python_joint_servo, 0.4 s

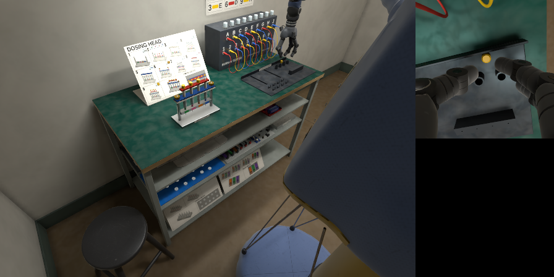R joints 111 61 -134 66 -70 20 -155, 765 -804 868, 0 1 -100, -35 -94 0, 37, tips 0 -20 176, 15 22 178, -15 56 178. Torso joints 669. Base. Camera 26 554 1474, 54 -49 -68, -67 -74 -1
arm.servo_j([1.932, 1.065, -2.347, 1.143, -1.220, 0.342, -2.711])
arm.gripper.move(0.037)
arm.move_thumb(0.000, -0.020, 0.176)
arm.move_index(0.015, 0.022, 0.178)
arm.move_middle(-0.015, 0.056, 0.178)
torso.move(0.669)
base.move(0.000, 0.000, 0.000)

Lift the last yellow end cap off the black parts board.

arm.servo_j([1.916, 1.064, -2.344, 1.140, -1.207, 0.341, -2.709])
arm.move_middle(-0.015, 0.057, 0.178)
